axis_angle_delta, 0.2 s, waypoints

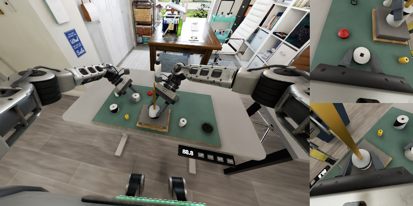R 413 28 77, -50 51 -70, 71 70 0, 51. L 541 147 29, -18 -68 -71, -97 25 0, 46. Base. Head 4 49. Camera 117 5 469, 66 4 -75, 7 -100 0

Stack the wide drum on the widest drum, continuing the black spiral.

right position: 0.2 -0.1 -0.2; rotation: 0.05 -0.72 -0.70 0.7; gripper: 6.7
left position: 0.1 0.0 0.0; gripper: 4.2
base: 0.0 0.0 0.0
head: 0.0 -0.1
